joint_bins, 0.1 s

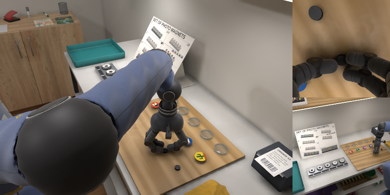R joints 141 49 -134 116 -73 26 -1, 665 -360 19, 1 1 -100, -86 50 0, 10, tips 0 -17 158, 15 17 160, -15 14 159. Torso joints 372. Base. Camera 338 -868 672, 36 74 -57, 90 -44 0

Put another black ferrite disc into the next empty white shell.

129 128 129 127 127 129 128 0 128 128 128 128 128 128 128 128 128 128 128 128 128
